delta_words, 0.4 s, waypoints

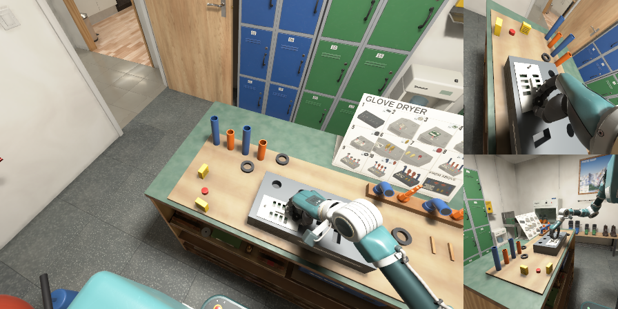R 200 630 249, 0 100 -1, -47 1 89, 17, tips 14 31 124, 23 64 125, 6 62 125, -10 40 59, -21 40 54. Base. Camera 731, 0 79 62, 100 0 0

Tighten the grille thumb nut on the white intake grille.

R left 3 down 1 cw 52 close 15t503513497i499494498m500493497r500501498l500502497 B500500500
